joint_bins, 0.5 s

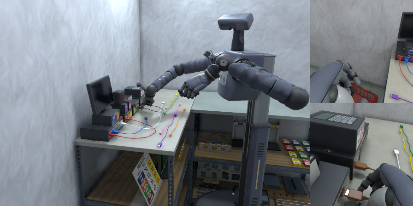R joints 71 41 -95 86 -140 102 -7, 590 -366 36, 46 -20 -87, -39 -92 1, 7, tips 9 34 123, 15 66 127, 7 45 63, -10 43 56, -22 41 51. L joints 122 107 -96 133 -91 69 -121, 401 359 309, 17 -47 -86, -94 -34 0, 15, tips 17 -26 106, 17 -68 108, 7 -44 74, -10 -40 66, -21 -39 60. Torso joints 766. Base. Camera 638 1543 636, -7 -96 -29, -100 7 0

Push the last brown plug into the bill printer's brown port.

132 131 119 138 134 127 141 35 132 124 129 128 130 127 128 127 135 128 126 133 128 127 132 128 128 127 128 127 127 128 40 128 128 128 128 128 128 128 128 128 128 128 128 128 128 128 129 128 128 128
